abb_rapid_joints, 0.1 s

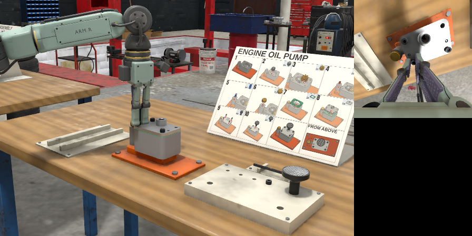R joints -78 98 79 93 -99 -101 161, 680 277 119, 0 -1 -100, 6 -100 1, 10. Torso joints 619. Base. Camera 334 -716 420, 40 87 -28, 91 -41 1
MoveAbsJ [-78.3,97.6,78.6,92.6,-98.9,-101.0,160.5], vmax, fine, tool0;
g_MoveTo 10.0;
Set_torso [618.5];
Set_base [0.0,0.0,0.0];

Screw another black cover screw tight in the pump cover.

MoveAbsJ [-78.8,98.4,79.3,92.9,-99.6,-99.9,136.1], vmax, fine, tool0;
g_MoveTo 25.0;
